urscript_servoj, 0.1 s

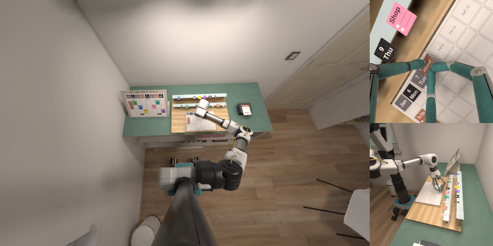R joints 48 38 -73 99 45 -78 -123, 601 -160 53, 23 1 -97, -97 -5 -23, 8, tips 0 -20 199, 6 2 198, -5 2 198. Torso joints 493. Base. Camera 34 -9 1193, 38 -1 -93, -2 -100 0
servoj([0.8390, 0.6565, -1.2744, 1.7340, 0.7861, -1.3544, -2.1462])
rq_move(244)
set_thumb([0.000, -0.020, 0.199])
set_index([0.006, 0.002, 0.198])
set_middle([-0.005, 0.002, 0.198])
set_torso([0.493])
set_base([0.000, 0.000, 0.0000])

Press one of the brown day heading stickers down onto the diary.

servoj([0.8896, 0.6050, -1.2657, 1.6331, 0.9350, -1.4289, -2.2229])
rq_move(249)
set_thumb([0.000, -0.020, 0.200])
set_index([0.002, 0.001, 0.198])
set_middle([-0.001, 0.001, 0.198])
set_base([0.000, 0.000, -0.0001])
